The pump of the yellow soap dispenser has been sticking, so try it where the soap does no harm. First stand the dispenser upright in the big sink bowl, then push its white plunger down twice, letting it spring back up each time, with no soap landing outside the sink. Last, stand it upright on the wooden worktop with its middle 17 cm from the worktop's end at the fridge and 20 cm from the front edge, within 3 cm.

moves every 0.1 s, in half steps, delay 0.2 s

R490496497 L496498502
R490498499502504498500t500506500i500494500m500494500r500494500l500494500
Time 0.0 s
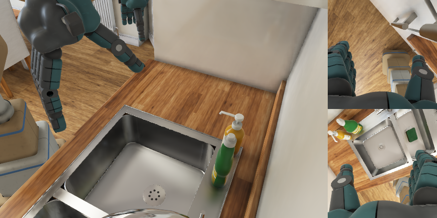C544 R468576344523597494419516444156t500404681i543593684m514593684r486593684l457593684e385507298 L473634530500600500530500405156t500597680i543407683m514407683r486407683l457407683e396597517

R488498501504508496500t500511500i500489500m500489500r500489500l500489500
R488498503507516495500t500511500i500489500m500489500r500489500l500489500 L496496500
R490498505510526495500t500510499i500489500m500489500r500489500l500489500
R489498509513532493500t500509499i500489500m500489500r500489500l500489500
R489498511513532493500t500509499i500489499m500489499r500489499l500489499e513538485
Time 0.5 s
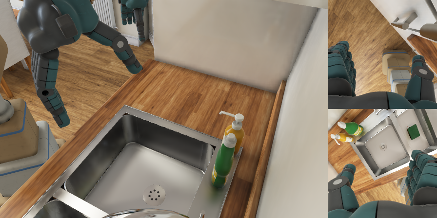C544 R468576346526597497413522456139t500415681i543580684m514580684r486580684l457580684e387514294 L473634530500600500530500405156t500597680i543407683m514407683r486407683l457407683e396597517

R491498509513534493500t500510499i500490499m500490499r500490499l500490499e522552484
R491498509513534493500t500510500i500489500m500489500r500489500l500489500e523552486
R495498514515534493500t500511500i500488500m500488500r500488500l500488500e525556488
R497496514515532493500t500511500i500488500m500488500r500488500l500488500e533564491
R498496520517532491500t500511500i500489500m500489500r500489500l500489500e545576494
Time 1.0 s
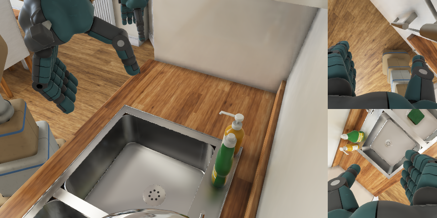C544 R469576350532595499406531489109t500429681i543563684m514563684r486563684l457563684e392526290 L473634530500600500530500405156t500597680i543407683m514407683r486407683l457407683e396597517

R504496526517532491500t500511500i500495500m500495500r500495500l500495500e548588500
R515500533521532490500t500500499i500499500m500499500r500499500l500499500e569610510
R530508543525532488500t500506500i500496500m500496500r500496500l500496500e586628526
R550528545531538493500t500502500i500498500m500498500r500498500l500498500
R569548538538548499500t500505500
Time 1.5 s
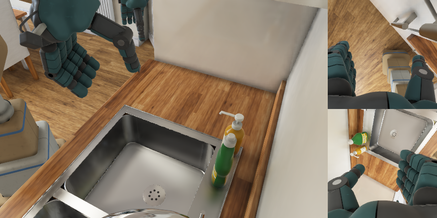C544 R474577359540591506411538525090t500438680i543554684m514554684r486554684l457554684e405547292 L473634530500600500530500405156t500597680i543407683m514407683r486407683l457407683e396597517

R576566527542558506500t500505500
R577574517541564512500t500508500i500496500m500496500r500496500l500496500
R575578515539566516500t500502500i500499500m500499500r500499500l500499500
R573578517537564515500t500504500i500499500m500499500r500499500l500499500
R572578523535566515500t500499500i500502500m500502500r500502500l500502500
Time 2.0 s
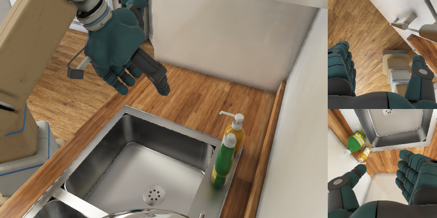C544 R493592366540590517434516574081t500444680i543551684m514551684r486551684l457551684e418575303 L473634530500600500530500405156t500597680i543407683m514407683r486407683l457407683e395597517

R572576529533566515500
R575574537533566517500t500499500
R574570543529566515500
R576564545525564514500
R578558547523564512500
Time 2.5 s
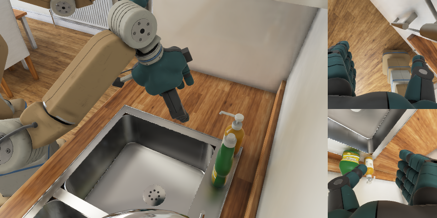C544 R517616376536591522498478597082t500445680i543552684m514552684r486552684l457552684e428598330 L473634530500600500530500405156t500597680i543407683m514407683r486407683l457407683e395598517

R584552546521564510500
R589548542518564506500
R575536533512554501500
R554524523506540499500
R529510509502524498500
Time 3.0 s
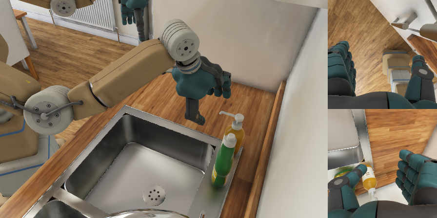C544 R540631388538591516554464576082t500445680i543552684m514552684r486552684l457552684e438597355 L473634530500600500530500405156t500597680i543407683m514407683r486407683l457407683e395598517

R510500501
hold
R496496496
hold
R496496500500500498500
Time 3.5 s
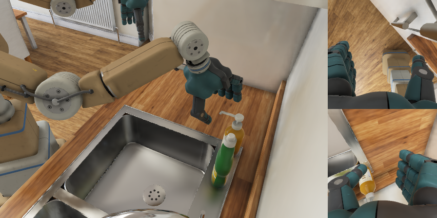C544 R544633389540591513561463570082t500445680i543552684m514552684r486552684l457552684e440595359 L473634530500600500530500405156t500597680i543407683m514407683r486407683l457407683e395598517

R496496498500502498500
R499500490500508500500
R504502480500516500500
R507506470500526498500
R510510461500532498500
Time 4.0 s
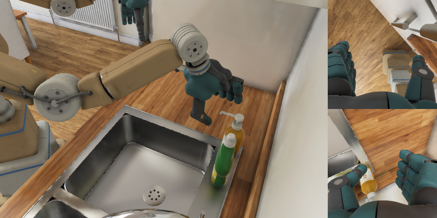C544 R545634387541591511565463566082t500445680i543552684m514552684r486552684l457552684e440595359 L473634530500600500530500405156t500597680i543407683m514407683r486407683l457407683e395598517

R512514455500534500500
R514512451500532500500
R517516447500524500500
R519516445500516498500t500503500i500497500m500497500r500497500l500497500
R516512455t500509500i500491500m500491500r500491500l500491500
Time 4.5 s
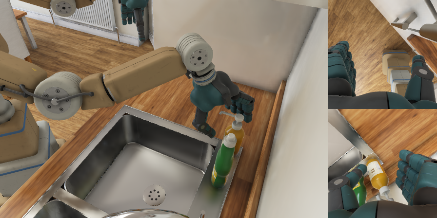C544 R549638376542591500581463546082t500445680i543552684m514552684r486552684l457552684e440594359 L473634530500600500530500405156t500597680i543407683m514407683r486407683l457407683e395598517

R509506465t500512500i500488500m500488500r500488500l500488500
R502500482t500512500i500488500m500488500r500488500l500488500
Rt500512500i500488500m500488500r500488500l500488500
Rt500501500i500499500m500499500r500499500l500499500
Rt500504499i500500499m500500499r500500499l500500499
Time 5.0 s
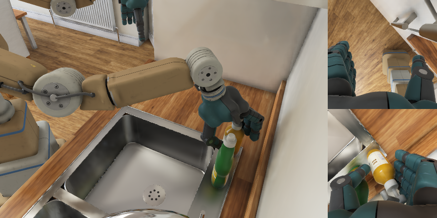C544 R554642366542591498582462542059t500455681i543540684m514540684r486540684l457540684e442589357 L473634530500600500530500405156t500597680i543407683m514407683r486407683l457407683e395598517

Rt500511497i500498499m500498499r500498499l500498499
Rt500518495i500494498m500494498r500493498l500494498
Rt500516496i500494499m500494499l500494499
R494490501t500516497i500492499m500491499r500491499l500492499
R490476503r500491499
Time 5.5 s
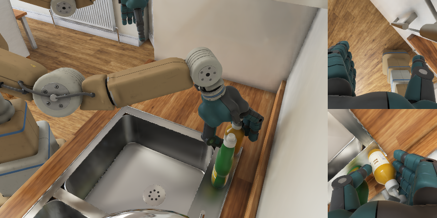C544 R554642366542591498582462542051t500461679i543537683m514537683r486538683l457537683e442590357 L473634530500600500530500405156t500597680i543407683m514407683r486407683l457407683e395598517

R485460507i500492499r500491499l500492499
R481458508t500516497i500492499m500492499r500492499l500493499
R479466508
R484480505
R492488503500502500500
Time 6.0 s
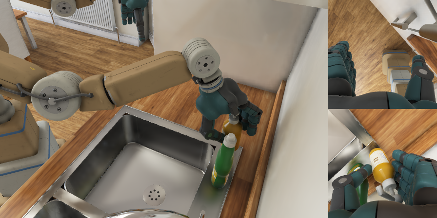C544 R551635368543590498582462542048t500461680i543535683m514535683r486535683l457535683e441591355 L473634530500600500530500405156t500597680i543407683m514407683r486407683l457407683e395598517

hold
hold
R476494500498494500500
R454494498498488500500
R428496496498482502500
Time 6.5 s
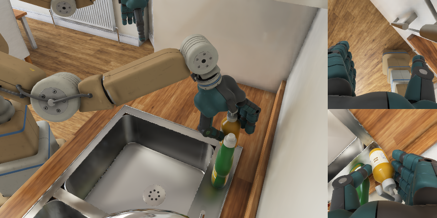C544 R549635368543590498582463543048t500461680i543535683m514535683r486535683l457534683e440593354 L473634530500600500530500405156t500597680i543407683m514407683r486407683l457407683e395598517

R412494496496478502500
R400496497496474504500
R396496497496472504500
R398498497496472504500
R398500497495474506500
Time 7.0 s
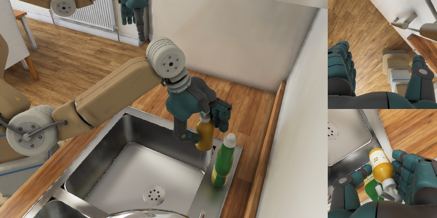C544 R529635367542591503573465559048t500461680i543534683m514535683r486535683l457534683e429604341 L473634530500600500530500405156t500597680i543407683m514407683r486407683l457407683e395598517

R398506497495474506500
R402518495496474504500
R414544496498476504500
R434568498498482504500
R458586498498490504500
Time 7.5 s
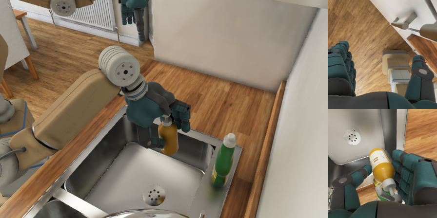C544 R502638366539592508556469577048t500461680i543534683m514535683r486535683l457534683e413611323 L473634530500600500530500405156t500597680i543407683m514407683r486407683l457407683e395597517

R480592500500496504500
R492596501
R496592502
R494586499
R496572500
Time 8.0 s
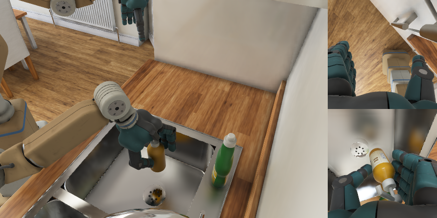C544 R495664366536593510552471581048t500461680i543534683m514535683r486535683l457534683e399622324 L473634530500600500530500405156t500597680i543407683m514407683r486407683l457407683e396597517

R496552500
R498532502
R498518502
R496516500500500498500t500513497i500495499m500495499r500495499l500495499
Rt500504500i500498500m500498500r500498500l500498500
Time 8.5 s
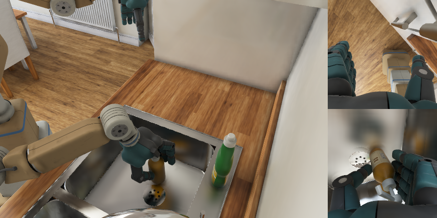C544 R495681365536593510552471581048t500461680i543535683m514535683r486535683l457534683e393629331 L473634530500600500530500405156t500597680i543407683m514407683r486407683l457407683e395597517

R496498502t500499500i500501500m500501500r500501500l500501500
Rt500499500i500501500m500501500r500501500l500501500
Rt500498500i500502500m500502500r500502500l500502500
Rt500498500i500502500m500502500r500502500l500502500
Rt500494500i500506500m500507500r500507500l500506500
R496498500t500487500i500512500m500512500r500514500l500512500
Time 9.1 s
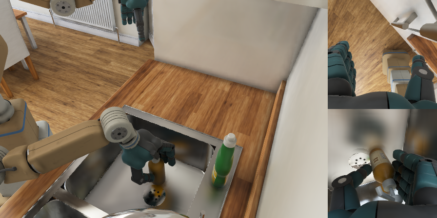C544 R495682366537592511551471581053t500459680i543537684m514537684r486537684l457537684e392629332 L473634530500600500530500405156t500597680i543407683m514407683r486407683l457407683e396597517

Rt500486500i500514500m500514500r500518499l500514500
Rt500490500i500510500m500510500r500513500l500510500
Rr500506500
Rr500501500
hold
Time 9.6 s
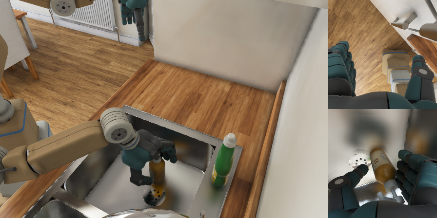C544 R495683365537592511551470581080t500446680i543552684m514552684r486552684l457552684e392630332 L473634530500600500530500405156t500597680i543407683m514407683r486407683l457407683e396597517

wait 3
R496492502
R496490502
hold
hold
R498478502
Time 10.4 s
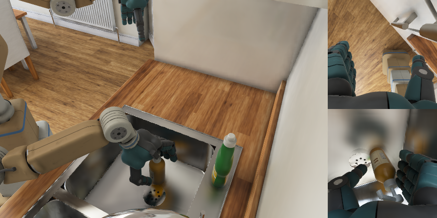C544 R495682365537592511551470581081t500445680i543552684m514552684r486552684l457552684e392629331 L473634530500600500530500405156t500597680i543407683m514407683r486407683l457407683e396597517

R498454502
R498428502
R496410498
R499402488
R503410472
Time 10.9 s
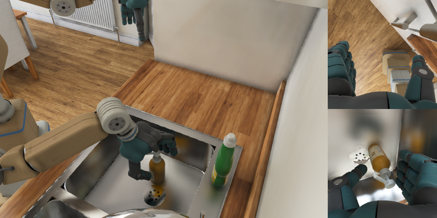C544 R494668365537592510551470581081t500445680i543552684m514552684r486552684l457552684e395625326 L473634530500600500530500405156t500597680i543407683m514407683r486407683l457407683e396597517

R505438446
R506468430
R504488436
R502498456
R500510480
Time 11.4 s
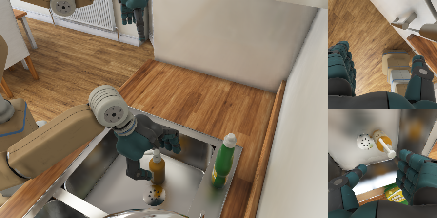C544 R496655353537593511551471581081t500445680i543552684m514552684r486552684l457552684e399613313 L473634530500600500530500405156t500597680i543407683m514407683r486407683l457407683e396597517

R498520496
R496526500
R496528496
R497528494
R497530492
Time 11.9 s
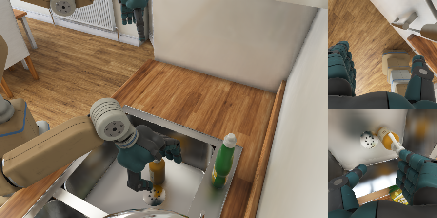C544 R496660349537592511551470581082t500445680i543553684m514553684r486553684l457553684e397612310 L473634530500600500530500405156t500597680i543407683m514407683r486407683l457407683e395597517

R497524494
Ri500498500
Ri500497500
R497514494
Ri500496500
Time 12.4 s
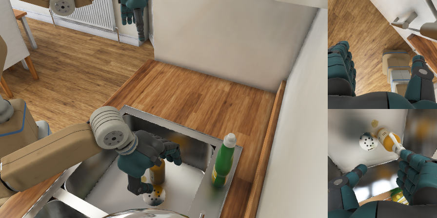C544 R496663349537592515551467580084t500445680i543554683m514554683r486554683l457554683e395613310 L473634530500600500530500405156t500597680i543407683m514407683r486407683l457407683e396597517

R497512494
R496500496i500495500
R496484498
R496468500i500494500
R496460502
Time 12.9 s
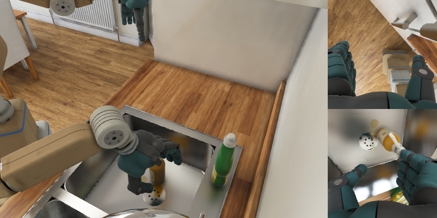C544 R496661349537592514551467580083t500445680i543554683m514554683r486554683l457554683e396612310 L473634530500600500530500405156t500597680i543407683m514407683r486407683l457407683e396597517

R496468502
Ri500498500
R496492502i500499500
Ri500501500
R498496500
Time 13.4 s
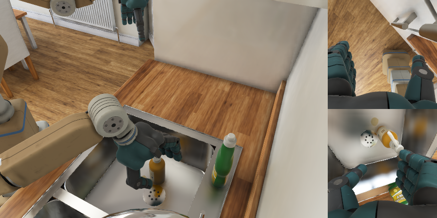C544 R496656349537592511551470580081t500445680i543552684m514552684r486552684l457552684e397610309 L473634530500600500530500405156t500597680i543407683m514407683r486407683l457407683e396597517

R498508500
R498522498
R498530496
R498528496
R497526494498500500500
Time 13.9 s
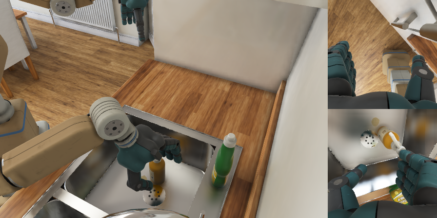C544 R497660349537592511551470581082t500445680i543553683m514553683r486553683l457553683e396612310 L473634530500600500530500405156t500597680i543407683m514407683r486407683l457407683e395597517

R499524494i500499500
R498520496
R496514496
R496500496
R498482500i500497500
